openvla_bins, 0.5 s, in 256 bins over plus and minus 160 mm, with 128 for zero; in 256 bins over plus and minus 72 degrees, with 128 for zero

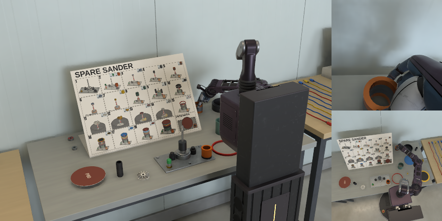R 188 -35 2237, -44 80 42, 10 -42 90, 32, tips 12 9 104, 13 71 105, 5 37 55, -8 33 50, -18 33 45. Base. Camera 952, -4 -91 -42

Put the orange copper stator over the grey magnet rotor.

132 85 57 127 99 115 56 129 128 128 128 128 128 128 128 126 128 129 126 127 129 127 128 128 128
